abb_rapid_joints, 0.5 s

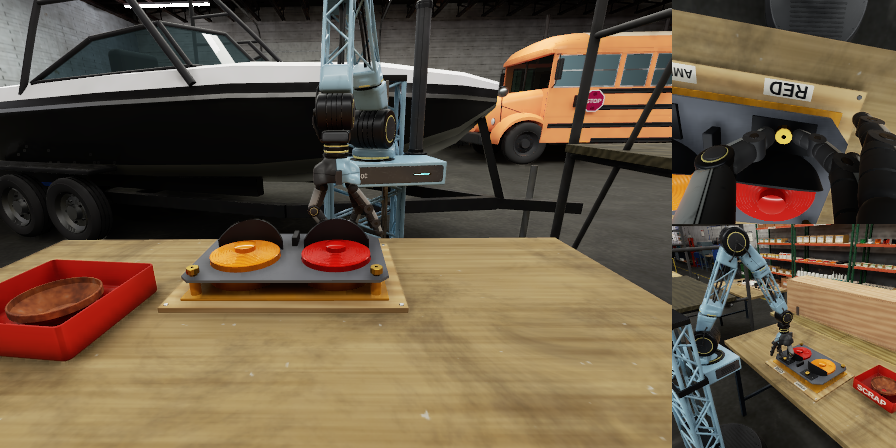R joints 36 20 14 136 -11 24 -101, 461 -175 69, 1 0 -100, 2 100 0, 21, tips 0 -23 176, 30 98 176, 0 20 178, -30 100 174. Torso joints 528. Base. Camera 1264 -262 341, -95 10 -31, 11 99 -1
MoveAbsJ [36.2,19.8,14.0,136.3,-11.2,24.5,-101.4], vmax, fine, tool0;
g_MoveTo 20.6;
Set_thumb [0.0,-23.4,175.8];
Set_index [30.3,97.7,175.6];
Set_middle [0.0,20.5,178.2];
Set_ring [-30.3,100.2,173.9];
Set_torso [527.9];
Set_base [0.0,0.0,0.0];

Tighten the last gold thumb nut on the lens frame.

MoveAbsJ [37.3,18.2,15.2,136.1,-10.4,26.3,-103.2], vmax, fine, tool0;
g_MoveTo 43.3;
Set_thumb [0.0,-36.3,175.9];
Set_index [30.3,114.8,164.5];
Set_middle [0.0,33.0,177.9];
Set_ring [-30.3,116.0,163.5];
